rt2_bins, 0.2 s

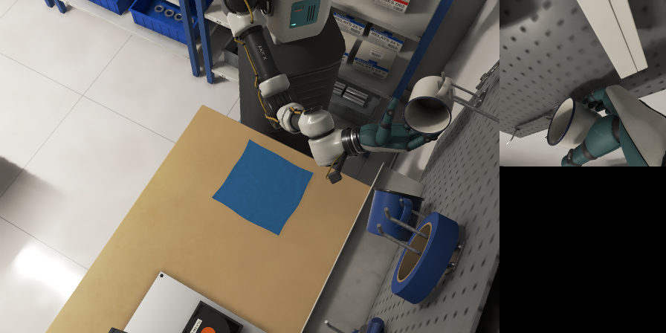R 598 26 718, -14 37 92, 57 79 -23, 93, tips 15 -7 125, 21 101 125, 4 101 126, -12 101 121, -27 98 106. Camera 962 -423 1543, -39 11 -92, 28 96 0

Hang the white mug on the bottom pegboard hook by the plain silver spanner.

0 122 116 114 128 128 128 9 128 128 128 128 128 128 128 128 128 128 128 128 128 128 128
